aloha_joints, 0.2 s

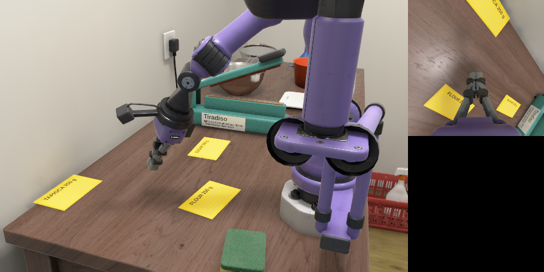R joints -20 9 129 15 20 148, 323 50 77, 42 -10 -90, 62 -69 37, 0. Camera -10 692 436, 31 -87 -39, -94 -34 1
[-0.348, 0.155, 2.247, 0.257, 0.348, 2.576, 0.00]

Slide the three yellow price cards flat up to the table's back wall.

[-0.408, 0.077, 2.423, 0.313, 0.397, 2.692, 0.01]
